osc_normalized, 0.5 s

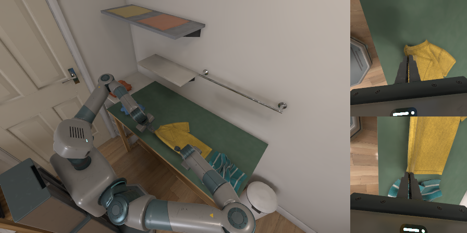R 514 -295 72, 36 0 -93, 93 -1 36, 4. L 516 92 71, 36 0 -93, 93 -1 36, 4. Base. Camera 75 -496 995, 52 44 -73, 66 -75 2

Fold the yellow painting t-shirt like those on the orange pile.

[-0.187, -0.005, -0.194, 0.001, 0.069, 0.000, 0.91, -0.194, -0.006, -0.186, -0.011, 0.069, 0.001, 0.91, 0.000, 0.000, 0.000]
